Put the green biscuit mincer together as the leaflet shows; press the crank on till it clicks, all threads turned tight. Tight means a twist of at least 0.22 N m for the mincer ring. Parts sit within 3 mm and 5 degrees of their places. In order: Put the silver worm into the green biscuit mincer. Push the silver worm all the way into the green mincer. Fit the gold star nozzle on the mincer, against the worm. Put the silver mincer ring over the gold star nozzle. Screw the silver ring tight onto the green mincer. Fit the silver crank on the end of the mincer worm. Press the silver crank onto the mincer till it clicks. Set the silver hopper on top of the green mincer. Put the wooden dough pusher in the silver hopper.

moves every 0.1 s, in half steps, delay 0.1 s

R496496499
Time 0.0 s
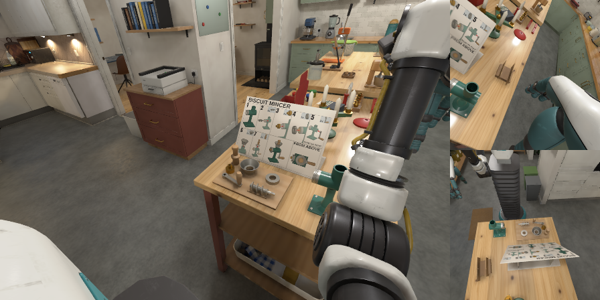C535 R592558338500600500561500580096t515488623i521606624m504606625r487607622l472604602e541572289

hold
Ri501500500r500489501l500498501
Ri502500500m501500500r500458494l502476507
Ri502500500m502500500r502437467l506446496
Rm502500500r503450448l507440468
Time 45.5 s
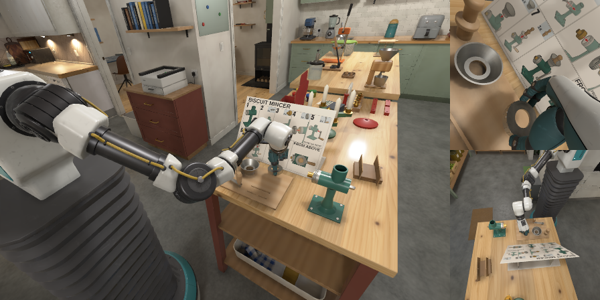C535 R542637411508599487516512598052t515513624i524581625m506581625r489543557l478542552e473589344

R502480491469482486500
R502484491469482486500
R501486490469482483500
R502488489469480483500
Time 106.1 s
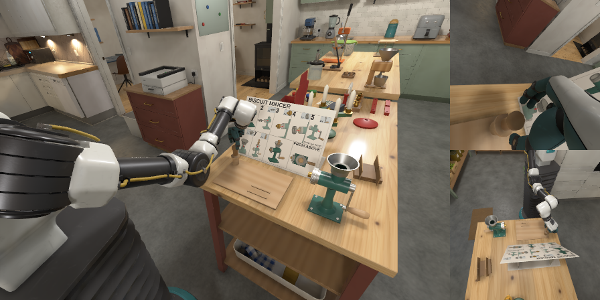C535 R503628446500600500472500596047t515516624i524578625m506578625r490540566l479539559e468588358

R499512499t500510500i500489500m500488500
R499508499t500504500i500495500m500495500
R496504499t500499500i500499500m500500499
Rt500505499i499498499m500499499r500500499
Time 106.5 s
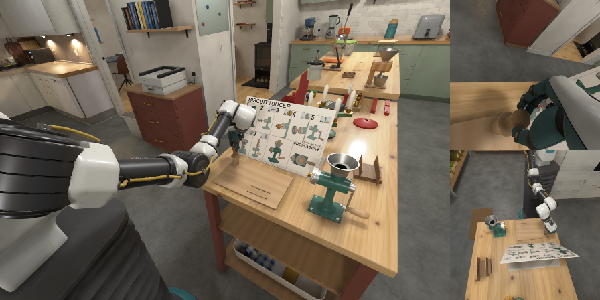C535 R503631446500600500472500596025t515525625i524566626m506565626r490540566l479539559e468589358

Rt501511497i499496498m500496498r500500497l500501498
Rt501515496i499494498m500494498l501500497
Rr500500497l501501497
Ri499493498m500493498r500500497l501501497
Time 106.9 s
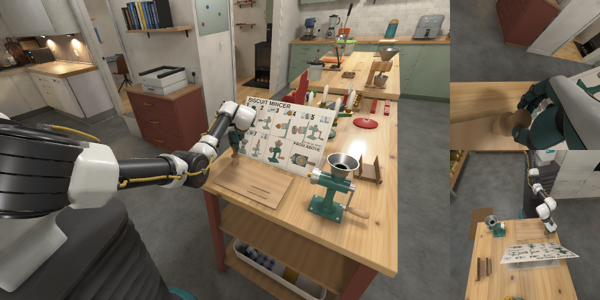C535 R503632446500600500472500596024t515526624i524566625m506566625r490540563l479539557e468589358

hold
R497490497r500501497l500500498
R497478497
R499464499i499493499r500501497l500500498
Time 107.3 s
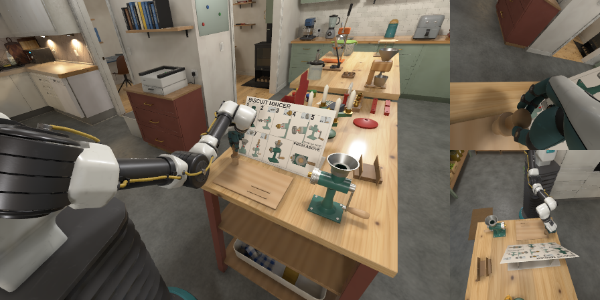C535 R503631446500600500472500596024t515526624i524565625m506566625r490541560l479540554e468589357

R500450497
R509432492500506500500
R520418483500512500500r500501498l500501498
R536412471499520499500
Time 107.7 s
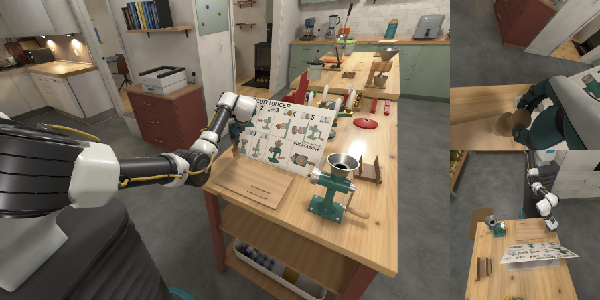C535 R504620445500600500475500597024t515526624i524565626m506566625r490541558l478540552e469588358

R549416460497526500500
R558422452497530500500
R563430449497534500500
R566436446497536500500
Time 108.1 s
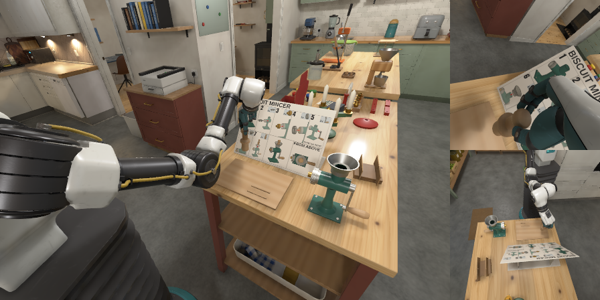C535 R516604436500600499495501600024t515526624i524565626m506566625r490542556l478541551e476586355

R567440445497536500500
R567444442497536500500
R567446442499538499500
R566448441499538499500
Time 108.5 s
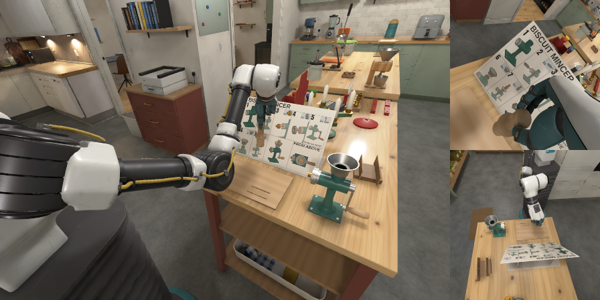C535 R531592424499600497522503598024t515526624i524565626m506566625r490542556l478541551e485584349

R566450441499538499500
R566450441499536499500
R564450439499536499500
R566452438499538499500
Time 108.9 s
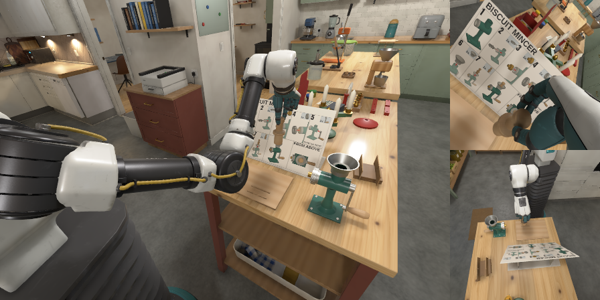C535 R546582412499600497548503588024t515526624i524565626m506566625r490542556l478541551e493580343

R564454437499538499500
R563454435500536497500
R561456437500536497500
R560458435501538499500
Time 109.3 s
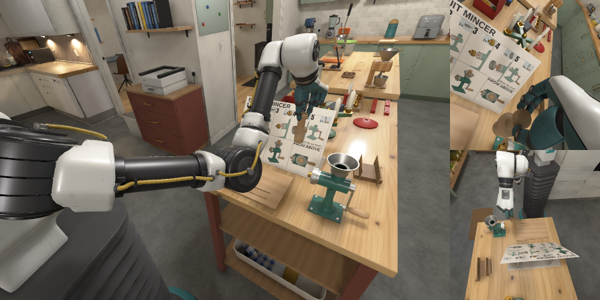C535 R560573399499600497570503571024t515526624i524565626m506566625r490542556l478541551e500574338

R560460435501538499500
R561466434501538499500
R560474433503538497500
R557490433503536497500
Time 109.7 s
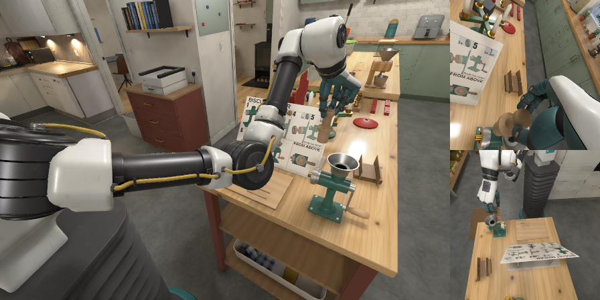C535 R574566385498600499587502549024t515526624i524565626m506566625r490542556l478541551e505568334

R553510434500534497500
R538536454500526497500
R521556473501516499500
R505556488
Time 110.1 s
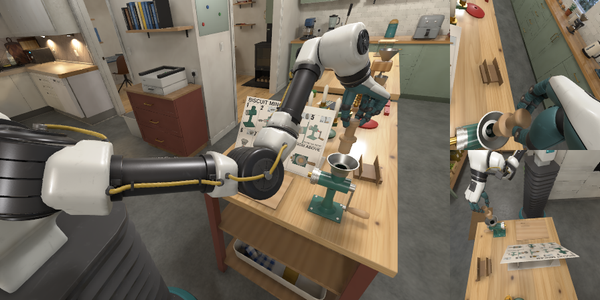C535 R584571374500600500596500529024t515526624i524565626m506566625r490542556l478541551e508567327

R498544496
R494532500
R496524499
R496512499
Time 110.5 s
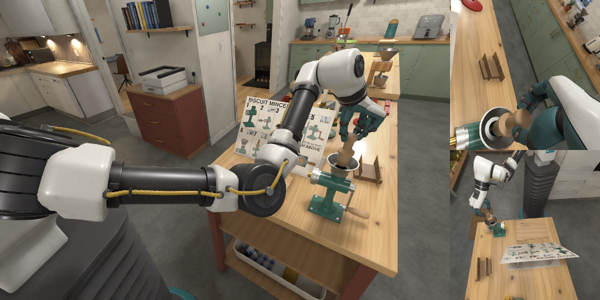C535 R585581373500600500596500528024t515526624i524565626m506566625r490542556l478541551e508572320

hold
R496496499
hold
R497496497
R497500497503502497500
R497504497504502496500
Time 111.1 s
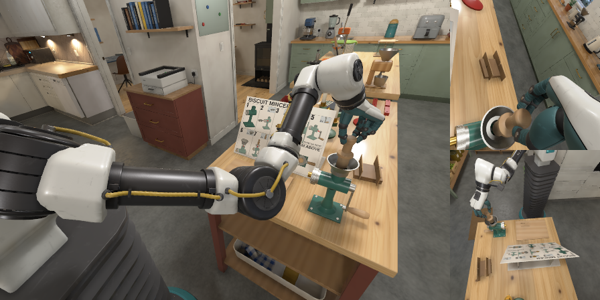C535 R585582373500600500596500528024t515526624i524565626m506566625r490542556l478541551e508573319

R497506497
R497506497501500499500
R496506499
R496506499
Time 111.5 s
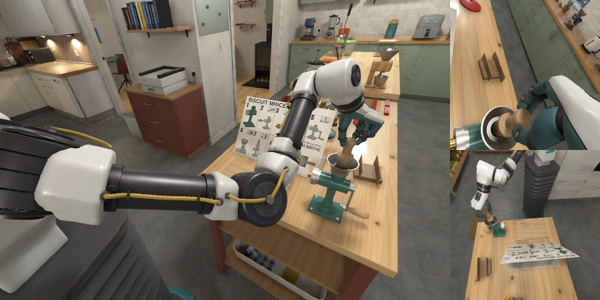C535 R585584373502600502596498527024t515526624i524565626m506566625r490542556l478541551e508574316

R496506499
R497506497
R497506497
R497506497
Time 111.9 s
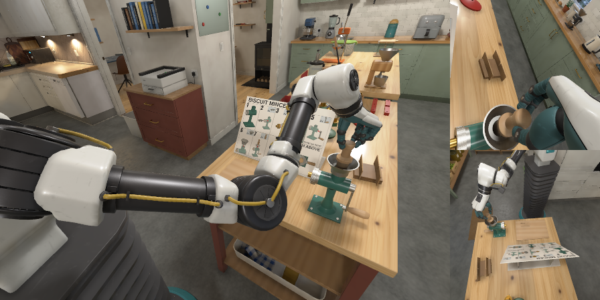C535 R585587373502600502596498527024t515526624i524565626m506566625r490542556l478541551e508575315

R496506499
R497506500
R497506500
R496506499
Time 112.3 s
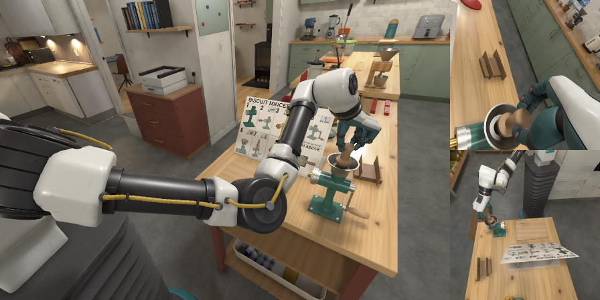C535 R585589373502600502596498527024t515526624i524565626m506566625r490542556l478541551e507576314

R496506499
R497506497
R497506497
R497506497
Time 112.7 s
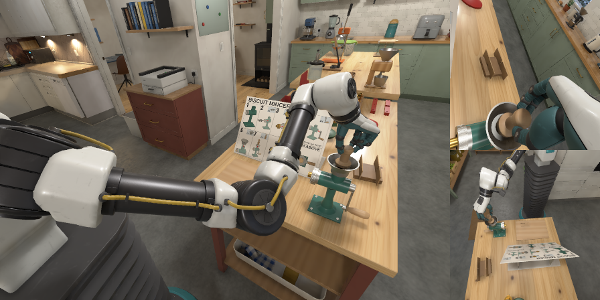C535 R585591373502600502596498527024t515526624i524565626m506566625r490542556l478541551e507577314

R496506499
R496506499
R497506500
R499506499t501510498i499494498m500495499r500501500
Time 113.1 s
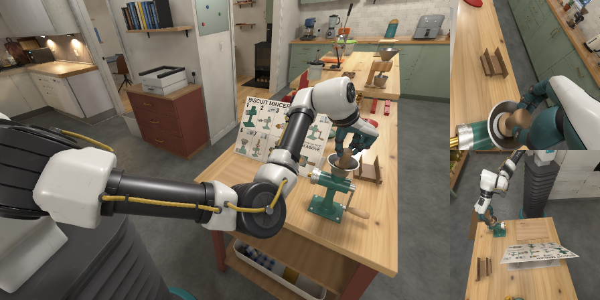C535 R585594373502600502596498527024t515526624i524565626m506566625r490542556l478541551e507578313

R497504497t500503500i500498500m500498500
R496500499t500499500i500501500m500501500r500499500
Rt500497500i500504500m500503500r500499500
Rt500495500i500505500m500505500
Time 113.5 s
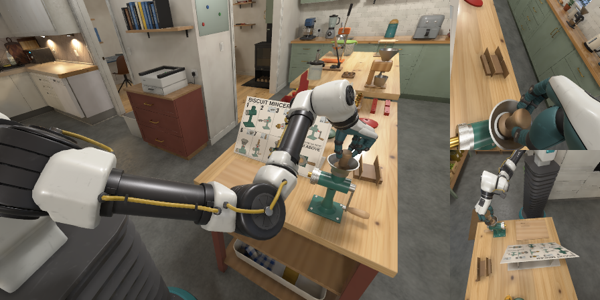C535 R585595373502600502596497527026t515525624i524566626m506566625r490542556l478541551e507578312

R499500499t500489500i500513500m500512500r500500503l500500503
Rt500493500i500509500m500510500r500499503l500499503
Rm500506500r500499507l501498506
Rm500501500l500499504
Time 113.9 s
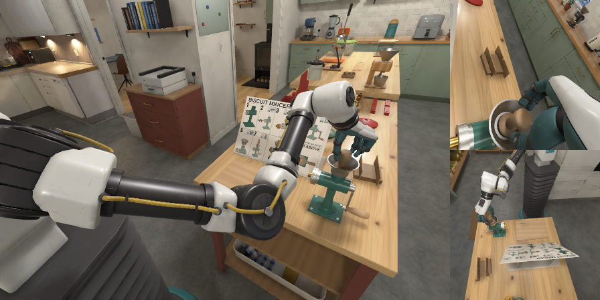C535 R585596373502600502596498527046t515516624i524577626m506577625r490541559l478541553e507579312

R496486499l500500503
R496474499r500500502l500500502
R496458499t500488500i500512500m500512500r500500502
R496442499t500482500i500518500m500518500r500500502
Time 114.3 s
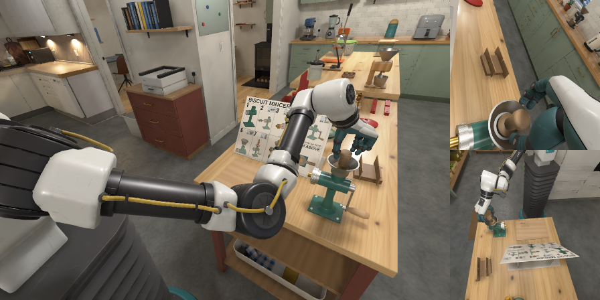C535 R585593373502600502596498527047t515515624i524578626m506578625r490540564l478540558e507578313

R499420499l501500501
R496402499l501500501
R494400498
R494408498
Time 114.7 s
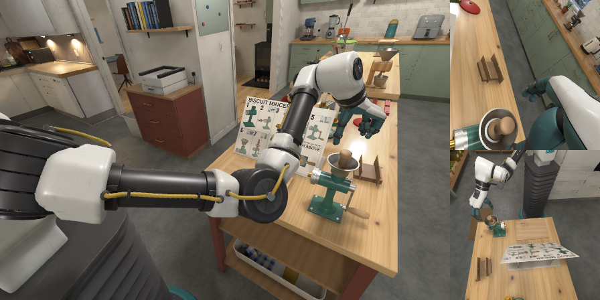C535 R585578373502600502596497527082t515498624i524595626m506595626r490540566l479539559e508572319

R494424498
R496440496
R496462496
hold
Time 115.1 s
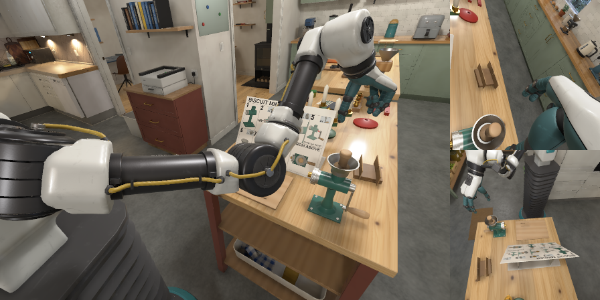C535 R584562372502600502596498527083t515497624i524596626m506596625r490540566l479539559e509564327

hold
R497496497
hold
hold
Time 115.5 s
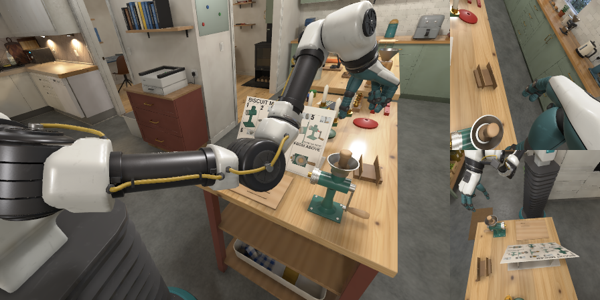C535 R584560372502600502596498527083t515497624i524596626m506596625r490540566l479539559e509563328

hold
R496496499
hold
hold
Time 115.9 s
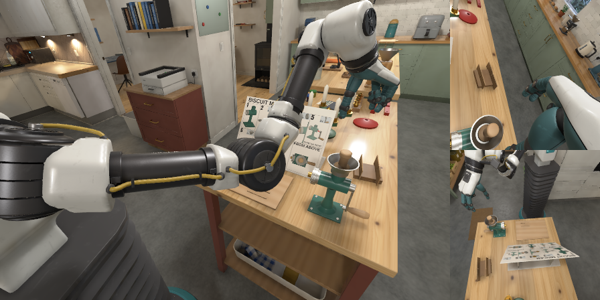C535 R584560372502600502596498527083t515497624i524596626m506596625r490540566l479539559e509563328

hold
hold
hold
hold
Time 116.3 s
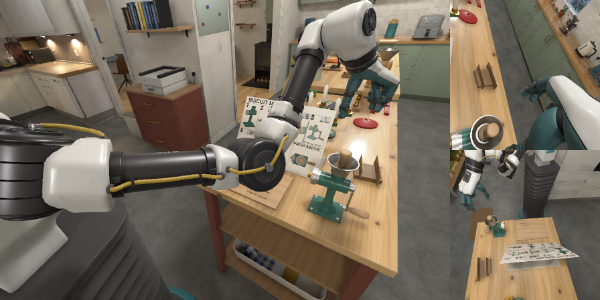C535 R584560372502600502596498527083t515497624i524596626m506596625r490540566l479539559e509563328

done
